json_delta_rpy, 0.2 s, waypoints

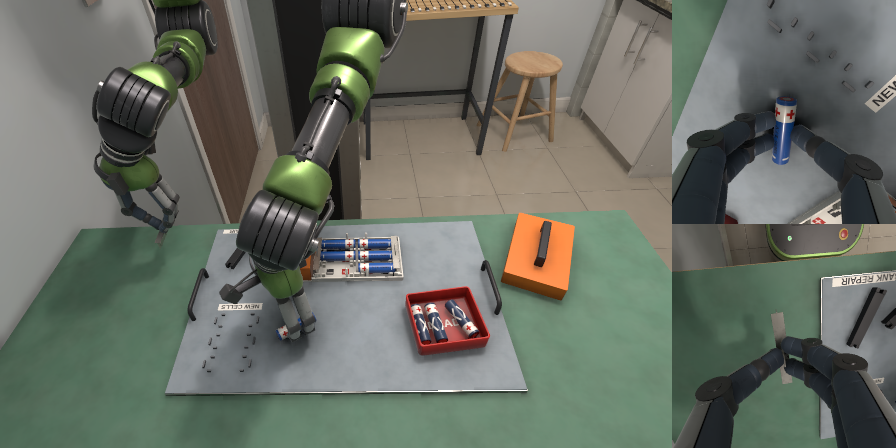R 415 -242 97, 0 9 -100, -1 100 9, 0, tips 0 -8 145, 12 6 146, -12 7 146. L 583 10 28, 15 9 -98, -84 -51 -17, 13, tips 0 15 145, 12 -15 147, -12 -15 146. Base. Camera 923 120 574, -71 -6 -70, -3 100 -6

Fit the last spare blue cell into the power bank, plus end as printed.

{"right": {"position": {"x": -0.2, "y": 0.0, "z": 0.8}, "rotation": {"roll": -0.2, "pitch": -0.2, "yaw": 0.1}, "thumb": {"thumb_x": 0.0, "thumb_y": 6.1, "thumb_z": -2.3}, "index": {"index_x": 0.0, "index_y": -5.1, "index_z": -1.6}, "middle": {"middle_x": 0.0, "middle_y": -5.6, "middle_z": -2.0}}, "left": {"position": {"x": 0.0, "y": 0.0, "z": 0.1}, "rotation": {"roll": 0.6, "pitch": -0.1, "yaw": 0.4}, "grip": 0.00, "thumb": {"thumb_x": 0.0, "thumb_y": -7.1, "thumb_z": -2.9}, "index": {"index_x": 0.0, "index_y": 6.1, "index_z": -2.5}, "middle": {"middle_x": 0.0, "middle_y": 5.9, "middle_z": -2.5}}, "base": {"forward": -0.6, "left": -0.7, "turn_left": 0.0}}
